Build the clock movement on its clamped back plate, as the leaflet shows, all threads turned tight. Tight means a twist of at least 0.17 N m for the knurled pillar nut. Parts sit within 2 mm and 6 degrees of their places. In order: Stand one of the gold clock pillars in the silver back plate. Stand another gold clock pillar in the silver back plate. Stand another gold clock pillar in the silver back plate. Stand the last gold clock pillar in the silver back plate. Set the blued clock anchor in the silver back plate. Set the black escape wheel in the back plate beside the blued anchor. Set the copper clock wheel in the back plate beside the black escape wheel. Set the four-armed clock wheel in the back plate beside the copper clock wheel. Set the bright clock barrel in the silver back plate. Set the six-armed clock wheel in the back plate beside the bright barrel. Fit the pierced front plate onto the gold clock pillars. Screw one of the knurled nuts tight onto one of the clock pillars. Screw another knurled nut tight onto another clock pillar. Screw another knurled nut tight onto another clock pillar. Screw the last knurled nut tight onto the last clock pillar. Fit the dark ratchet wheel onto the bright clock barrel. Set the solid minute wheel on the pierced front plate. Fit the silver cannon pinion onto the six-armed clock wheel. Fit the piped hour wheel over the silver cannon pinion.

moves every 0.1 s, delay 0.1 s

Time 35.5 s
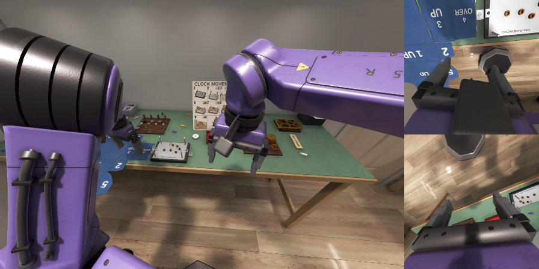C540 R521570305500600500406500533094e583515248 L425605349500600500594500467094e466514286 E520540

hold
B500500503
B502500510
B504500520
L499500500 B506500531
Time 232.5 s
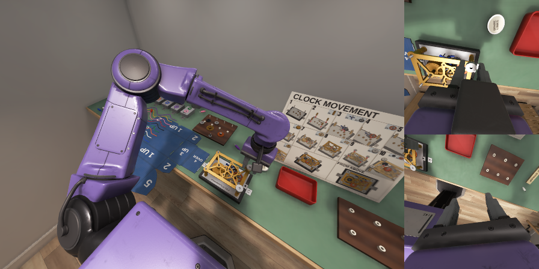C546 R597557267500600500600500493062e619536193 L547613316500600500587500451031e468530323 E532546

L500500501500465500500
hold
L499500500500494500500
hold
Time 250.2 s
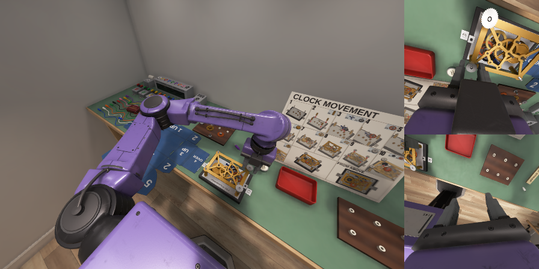C546 R597557267500600500600500493062e619536193 L547614316499600500412499547031e467565338 E532546

L500500500500429500500e498474495
L500500500500429500500e498473494
L500500500500429500500e497475494
L500499500500429500500
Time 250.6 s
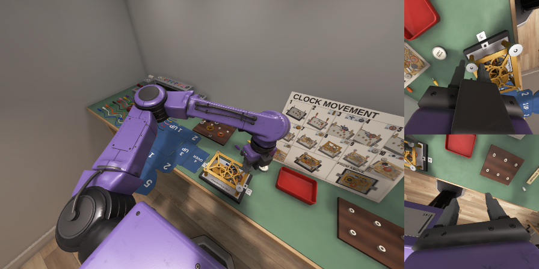C546 R597557267500600500600500493062e619536193 L547614316500600500406500466031e466556337 E532546

L500499500500429500500e500474491
L500499500500433500500
L500500499500442500500
L500500500500458500500e501484493
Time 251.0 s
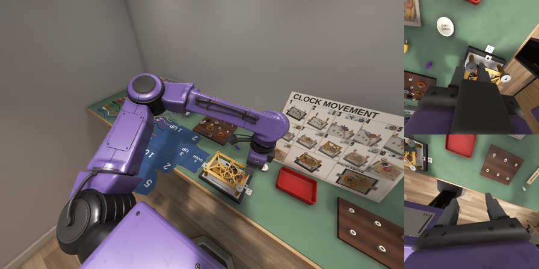C546 R597557267500600500600500493062e619536193 L547614316500600500460500409031e466547334 E532546

L500500500500476500500
hold
hold
hold
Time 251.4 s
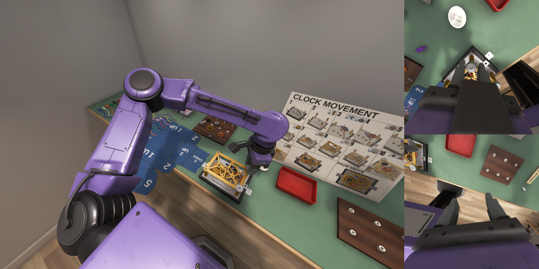C546 R597557267500600500600500493062e619536193 L547614316500600500496500400031e466543332 E532546

hold
L499500500500513500469
L499500500500526500500e499511505
L500500500500543500500
L500500500500554500500e499524510
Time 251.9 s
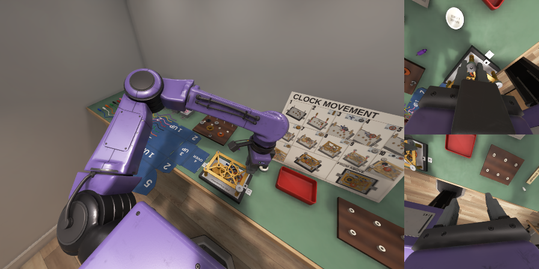C546 R597557267500600500600500493062e619536193 L547614316500600500485500401023e466544333 E532546

L500500500500561500500
L500500500500564499500
L500500500500565499500e499526508
L500500500500565499500
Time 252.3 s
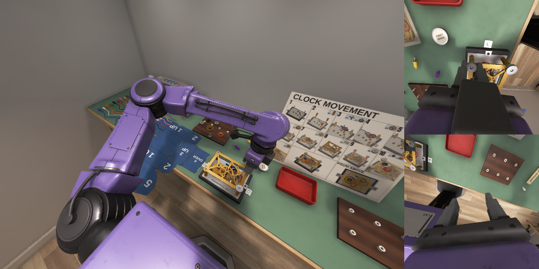C546 R597557267500600500600500493062e619536193 L547614316500600500428500431023e466552335 E532546

L500500500500565500500e501526506
L500500500500562500500
L500499500500548500500
L500499500500532500500e499515503
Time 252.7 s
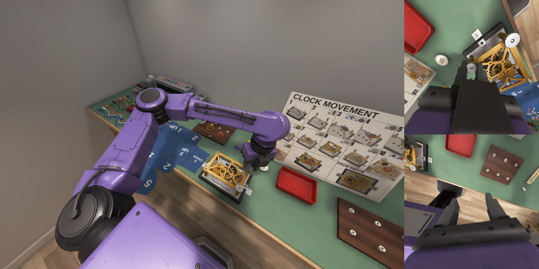C546 R597557267500600500600500493062e619536193 L547614316500600500400500498023e466560337 E532546

L500499500500520500500
L500499500500515500500
L500499500500514500500
L500499500500514500500
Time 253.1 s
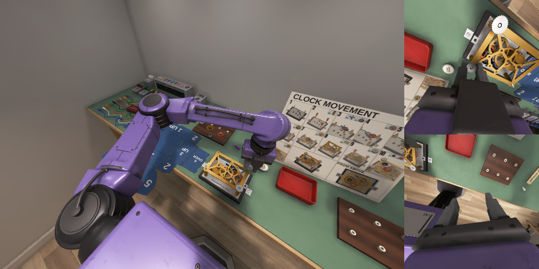C546 R597557267500600500600500493062e619536193 L547614316500600500404500528023e466564338 E532546

L500499500500519500500
L500499500500525500500
L500499500500530500500e502513501
L500499500500532500500
